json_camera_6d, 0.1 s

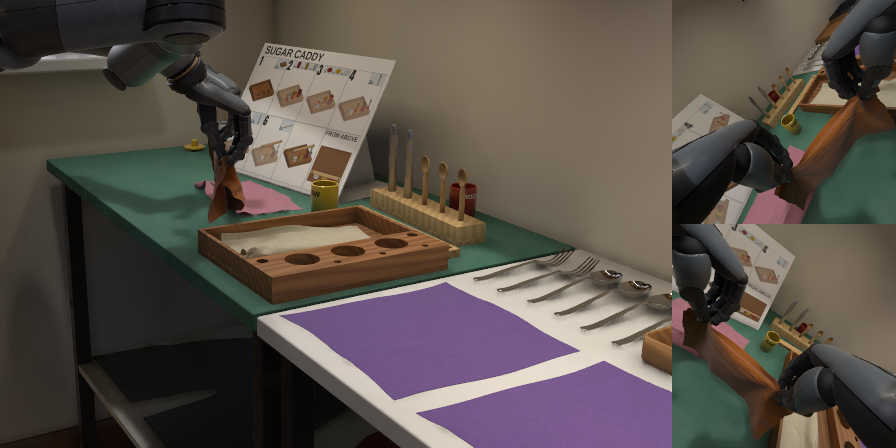R -185 -114 1491, -2 95 32, 93 -10 36, 0, tips 16 46 123, 25 60 123, 6 57 126, -13 51 121. L -215 -164 1650, -2 97 26, -100 -2 0, 0, tips 17 -45 123, 25 -58 123, 6 -54 126, -13 -51 121. Base. Camera 1264, 2 -96 -29
{"right": {"position": [-0.185, -0.114, 1.491], "rotation": [-0.372, -0.301, 0.878, 0.928, -0.097, 0.359], "gripper": 0.000, "thumb": [0.016, 0.046, 0.123], "index": [0.025, 0.060, 0.123], "middle": [0.006, 0.057, 0.126], "ring": [-0.013, 0.051, 0.121]}, "left": {"position": [-0.215, -0.164, 1.650], "rotation": [-0.006, 0.259, -0.966, -1.000, -0.017, 0.002], "gripper": 0.000, "thumb": [0.017, -0.045, 0.123], "index": [0.025, -0.058, 0.123], "middle": [0.006, -0.054, 0.126], "ring": [-0.013, -0.051, 0.121]}, "base": [0.000, 0.000, 0.000]}

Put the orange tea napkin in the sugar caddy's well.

{"right": {"position": [-0.189, -0.119, 1.492], "rotation": [-0.243, -0.305, 0.921, 0.970, -0.062, 0.235], "gripper": 0.000, "thumb": [0.023, 0.082, 0.101], "index": [0.023, 0.041, 0.115], "middle": [0.006, 0.040, 0.118], "ring": [-0.013, 0.051, 0.121]}, "left": {"position": [-0.197, -0.169, 1.652], "rotation": [-0.146, 0.255, -0.956, -0.989, -0.057, 0.136], "gripper": 0.000, "thumb": [0.023, -0.082, 0.101], "index": [0.024, -0.042, 0.116], "middle": [0.006, -0.038, 0.118], "ring": [-0.013, -0.051, 0.121]}, "base": [0.000, 0.000, 0.000]}
